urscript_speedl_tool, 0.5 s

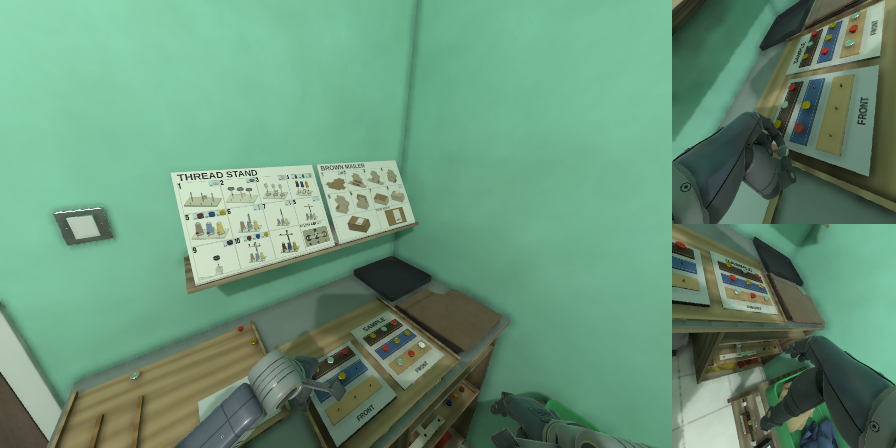R 329 529 255, 4 100 5, 21 -6 98, 96, tips 15 -12 123, 21 106 124, 4 106 125, -13 107 122, -28 104 102. L -67 577 374, 0 100 0, -19 0 -98, 6, tips 18 -32 106, 19 -61 108, 7 -45 62, -10 -42 56, -22 -41 51. Base. Camera 636, 0 34 94, 100 0 0

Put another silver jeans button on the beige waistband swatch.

speedl(in_tool([-0.001, 0.000, 0.000, 0.00, 0.00, 0.00]), a=5) # right
rq_move(0) # right
set_thumb([0.000, 0.000, 0.000]) # right
set_index([0.000, 0.000, 0.000]) # right
set_middle([0.000, 0.000, 0.000]) # right
set_ring([0.000, 0.000, 0.000]) # right
set_little([0.000, 0.000, 0.000]) # right
speedl(in_tool([0.132, -0.010, 0.036, 0.00, 0.00, 0.00]), a=5) # left
rq_move(255) # left
set_thumb([0.000, 0.000, 0.000]) # left
set_index([0.000, 0.000, 0.000]) # left
set_middle([0.000, 0.000, 0.000]) # left
set_ring([0.000, 0.000, 0.000]) # left
set_little([0.000, 0.000, 0.000]) # left
set_base([0.000, 0.000, 0.000])
